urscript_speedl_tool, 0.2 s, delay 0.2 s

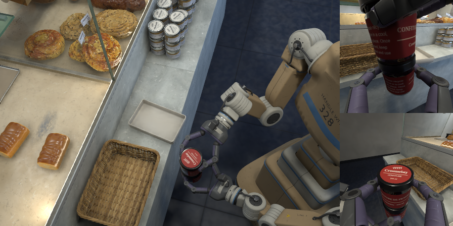R 29 1021 434, -66 34 -67, -72 0 70, 63, tips 0 -42 146, 0 38 146. L 31 1115 431, -80 16 58, 58 0 81, 64, tips 0 44 146, 0 -37 146. Camera 1205, -4 86 51, 100 4 0

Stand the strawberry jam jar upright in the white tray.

speedl(in_tool([0.030, 0.090, -0.039, -0.12, 0.03, 0.00]), a=5) # right
rq_move(157) # right
set_thumb([0.000, 0.000, 0.000]) # right
set_index([0.000, 0.000, 0.000]) # right
speedl(in_tool([0.000, -0.002, -0.002, 0.00, 0.00, 0.00]), a=5) # left
rq_move(155) # left
set_thumb([0.000, 0.000, 0.000]) # left
set_index([0.000, 0.000, 0.000]) # left
